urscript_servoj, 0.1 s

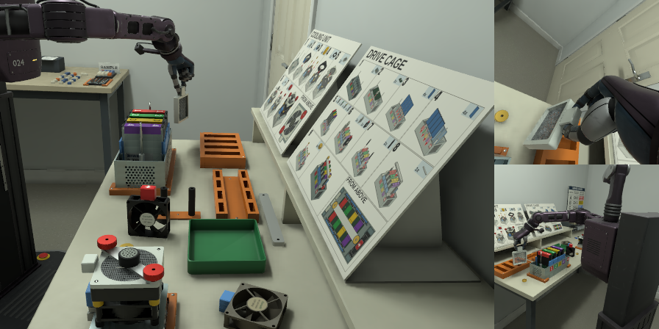R joints 96 5 -97 76 101 -47 -23, 515 172 193, 18 -1 -98, 3 100 0, 14, tips 12 21 104, 13 57 105, 6 38 53, -8 35 48, -18 34 44. Torso joints 650. Base. Camera 994 -1005 458, -20 91 -37, 97 24 6
servoj([1.6760, 0.0828, -1.6946, 1.3295, 1.7615, -0.8225, -0.3966])
rq_move(210)
set_thumb([0.012, 0.021, 0.104])
set_index([0.013, 0.057, 0.105])
set_middle([0.006, 0.038, 0.053])
set_ring([-0.008, 0.035, 0.048])
set_little([-0.018, 0.034, 0.044])
set_torso([0.650])
set_base([0.000, 0.000, 0.0000])

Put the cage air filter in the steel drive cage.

servoj([1.7530, 0.1250, -1.7814, 1.4753, 1.6204, -0.7548, -0.0477])
rq_move(255)
set_thumb([0.014, 0.030, 0.102])
set_index([0.014, 0.049, 0.103])
set_ring([-0.008, 0.035, 0.047])
set_little([-0.018, 0.035, 0.043])
set_base([0.000, 0.000, -0.0003])
